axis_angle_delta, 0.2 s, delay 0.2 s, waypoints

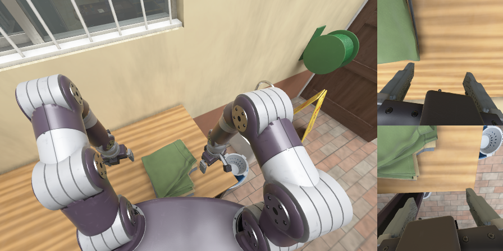R 334 -100 1019, -1 0 -100, 61 -79 -1, 94. L 350 326 1009, 12 6 -99, -26 97 3, 94. Base. Camera 17 2 1731, 60 1 -80, 1 -100 0

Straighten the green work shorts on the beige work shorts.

right position: 0.4 -0.7 0.2; rotation: -0.98 -0.17 0.07 0.5
left position: -0.1 0.2 0.2; rotation: 0.38 0.90 0.23 0.2; gripper: 9.4
base: 0.0 0.0 0.0
